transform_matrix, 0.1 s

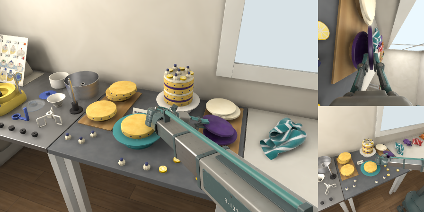R 346 -612 868, -83 -48 -28, -24 -14 96, 11. Base. Camera 240 240 1523, 29 -78 -56, -94 -34 -1
matrix: 0.501 -0.242 -0.831 0.346 -0.865 -0.136 -0.483 -0.612 0.004 0.961 -0.278 0.868; gripper: 0.011
base: 0.000 0.000 0.000

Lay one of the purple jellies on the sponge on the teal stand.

matrix: 0.502 -0.230 -0.834 0.347 -0.865 -0.135 -0.483 -0.609 -0.002 0.964 -0.267 0.868
